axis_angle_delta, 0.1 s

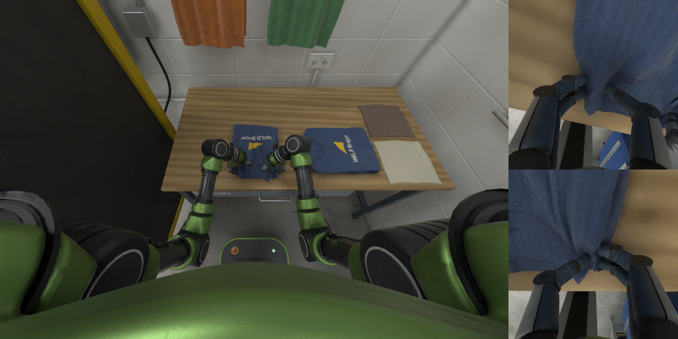R 474 -91 820, 7 0 -100, 11 -99 1, 5, tips 0 -10 142, 12 11 145, -12 13 145. L 484 73 821, 7 0 -100, 25 -97 2, 23, tips 0 25 146, 12 -16 147, -12 -15 147. Base. Head 0 62. Camera 95 0 1550, 47 0 -88, 0 -100 0

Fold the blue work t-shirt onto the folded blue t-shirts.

right position: 0.1 0.2 -0.4; rotation: 0.26 0.97 0.00 0.3; gripper: 0.0; thumb: 0.0 1.0 -0.4; index: 0.0 -1.0 -0.3; middle: 0.0 -1.2 -0.4
left position: 0.0 -0.3 -0.4; rotation: -0.11 0.94 -0.33 0.3; gripper: 1.7; thumb: 0.0 0.0 0.0; index: 0.0 0.7 0.0; middle: 0.0 0.6 0.0
base: 0.0 0.0 0.0
